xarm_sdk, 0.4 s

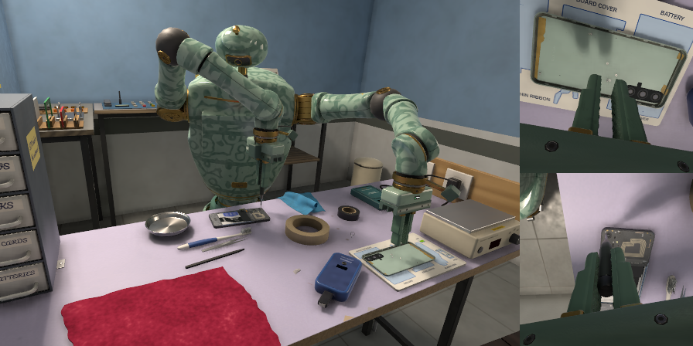R 453 57 92, 1 -1 -100, 83 55 0, 11. L 691 351 53, 8 1 -100, 39 -92 2, 12. Base. Camera 1282 -34 419, -94 9 -34, 8 100 5
right.set_servo_cartesian([452.8, 56.6, 91.8, 179.8, 1.1, 123.4])
right.set_gripper_position(86)
left.set_servo_cartesian([691.0, 351.3, 52.8, 178.7, -4.5, 23.4])
left.set_gripper_position(96)
base.move(0.0, 0.0, 0.0)

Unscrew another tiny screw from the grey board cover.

right.set_servo_cartesian([453.2, 57.8, 90.2, 180.6, 0.4, 173.8])
right.set_gripper_position(0)
left.set_servo_cartesian([691.3, 351.4, 52.8, 178.7, -4.5, 23.3])
base.move(0.0, -0.1, 0.0)
